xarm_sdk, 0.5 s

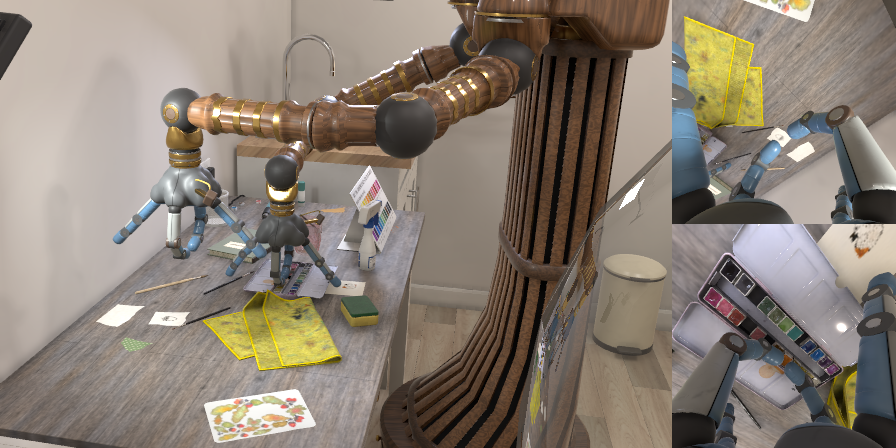R 571 151 16, -1 -2 -100, 17 99 -2, 9, tips 0 -14 163, 137 0 165, 0 14 164, -137 0 164. L 724 499 219, 0 -1 -100, 17 99 -1, 20, tips 0 20 163, 146 0 157, 0 -20 163, -146 0 157. Base. Camera 417 1830 749, 1 -95 -33, -100 -2 3
right.set_servo_cartesian([570.9, 151.5, 15.6, -178.9, -0.3, 170.3])
right.set_gripper_position(40)
right.move_thumb(0.0, -14.4, 163.2)
right.move_index(137.3, 0.0, 165.1)
right.move_middle(0.2, 14.4, 163.5)
right.move_ring(-137.0, 0.1, 164.4)
left.set_servo_cartesian([723.6, 499.2, 218.6, -179.7, 0.2, 170.4])
left.set_gripper_position(89)
left.move_thumb(0.0, 19.9, 163.2)
left.move_index(146.1, 0.0, 157.3)
left.move_middle(0.4, -20.1, 163.3)
left.move_ring(-146.2, 0.0, 157.5)
base.move(0.0, 0.0, 0.0)

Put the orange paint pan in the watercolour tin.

right.set_servo_cartesian([570.7, 151.4, 15.7, -179.0, -0.3, 170.3])
right.set_gripper_position(63)
right.move_thumb(0.0, -17.3, 163.3)
right.move_index(138.3, 0.0, 165.1)
right.move_middle(0.2, 17.6, 163.8)
right.move_ring(-136.7, 0.1, 164.7)
left.set_servo_cartesian([723.5, 498.7, 219.0, -179.8, 0.2, 170.4])
left.move_thumb(0.0, 20.0, 163.1)
left.move_ring(-145.6, 0.0, 157.0)
base.move(0.0, -0.1, 0.0)
